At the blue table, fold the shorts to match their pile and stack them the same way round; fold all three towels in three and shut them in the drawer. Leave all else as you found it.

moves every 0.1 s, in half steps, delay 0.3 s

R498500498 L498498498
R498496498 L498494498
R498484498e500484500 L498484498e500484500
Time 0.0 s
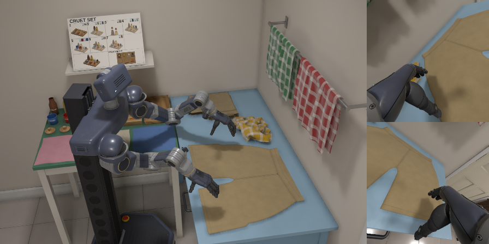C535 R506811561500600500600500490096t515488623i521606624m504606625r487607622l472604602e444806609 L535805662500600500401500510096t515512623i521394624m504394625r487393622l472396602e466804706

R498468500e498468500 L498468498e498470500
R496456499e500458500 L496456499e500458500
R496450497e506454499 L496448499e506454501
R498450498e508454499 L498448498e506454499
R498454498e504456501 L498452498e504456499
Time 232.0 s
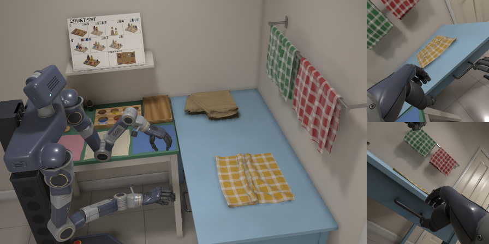C535 R466845582579560512559420509040t515519624i521575625m504574625r487575622l473577609e361815518 L456798625514599499401514504041t515481624i521426625m504425625r487426622l473423610e376811640

R510514512
R502504502
R498500498500500500500
hold
hold
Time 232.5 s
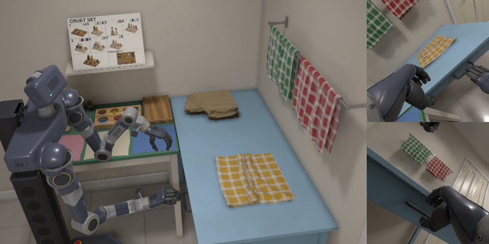C535 R472852590588547512546412506040t515519624i521575625m504574625r487575622l473577609e377815524 L456798625514599499401514504041t515481624i521426625m504425625r487426622l473423610e376811640

R508502501
R516504502
R526508502
R530510503
R532510505
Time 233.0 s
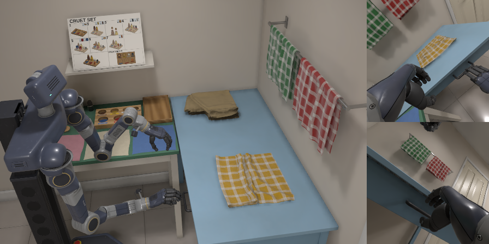C535 R473852590588547512546412506040t515519624i521575625m504574625r487575622l473577609e378815524 L456798625514599499401514504041t515481624i521426625m504425625r487426622l473423610e376811640

R532510505
R526508504
R516504502
R506502499
R500500498
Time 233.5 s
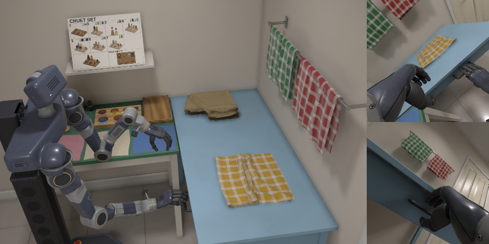C535 R481855591588547512546412506040t515519624i521575625m504574625r487575622l473577609e387812529 L456798625514599499401514504041t515481624i521426625m504425625r487426622l473423610e376811640

hold
hold
Rt500503500i500497500m500496500r500496500l500495500
Rt500504500i500496500r500495500
Rt500504500m500496500r500495500l500495500
Rt500503500i500496500m500496500r500495500l500495500
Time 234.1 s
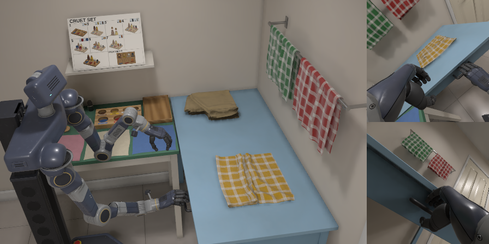C535 R484856591588547512546412506040t515519624i521575625m504574625r487575622l473577609e389812531 L456798625514599499401514504041t515481624i521426625m504425625r487426622l473423610e376811640

Rt500503500i500496500m500496500r500495500l500495500
Rt500503500m500496500r500495500l500495500
Rt500503500i500496500m500496500r500495500l500495500
Rt500503500m500496500r500495500l500495500
Rt500503500i500496500m500496500r500495500l500495500
